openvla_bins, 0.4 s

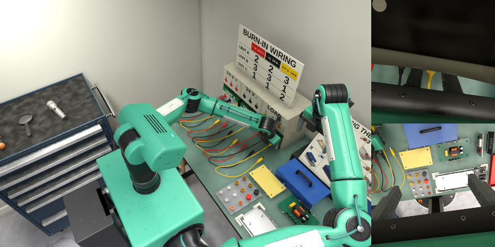R 452 55 966, 7 66 74, 50 62 -60, 110. L 456 101 1416, 40 44 80, 51 62 -60, 28. Base. Camera 2004, -7 -66 -75

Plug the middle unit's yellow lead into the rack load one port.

128 128 128 128 128 128 255 99 115 95 128 128 128 50 128 128 128
